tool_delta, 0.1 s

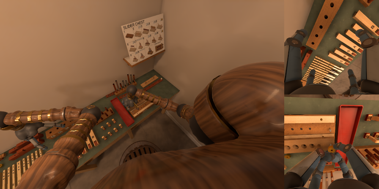R -125 850 427, -17 99 2, -98 -17 12, 0, tips 0 19 153, 20 1 183, 0 27 179, -21 0 183. L -702 736 152, 0 100 0, 91 0 42, 195, tips 0 110 179, 110 0 179, 0 -110 179, -110 0 179. Base. Head -25 56. Camera 1716, 0 83 55, 100 0 0

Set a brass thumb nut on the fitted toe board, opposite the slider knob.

R500498503t500500500i489500495m500500500r511499495 L500500500 B500500500 E501500
